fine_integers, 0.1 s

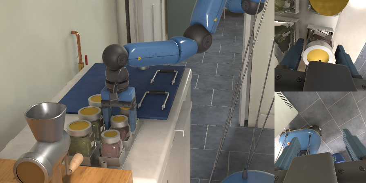R 506 -352 85, 0 0 -100, 0 -100 0, 94. L 216 665 69, 0 -1 -100, -92 -39 1, 70. Base. Camera -558 1522 677, 58 -71 -40, -79 -62 -5
50619,-35197,8535,31416,-1,-7,9400,21628,66517,6854,26143,-17304,-11,7028,0,0,0

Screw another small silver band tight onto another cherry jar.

50623,-35196,8532,31416,-1,-5,9400,21636,66517,6824,26211,-17350,25,4528,-8,12,0
